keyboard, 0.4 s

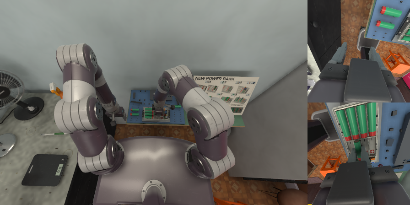R 35 798 371, 0 100 0, 2 0 100, 17. L -230 747 313, 0 100 0, 100 0 -3, 70. Base. Camera 1732, 0 86 50, 100 0 0

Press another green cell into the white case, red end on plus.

R> a1 f4 x8
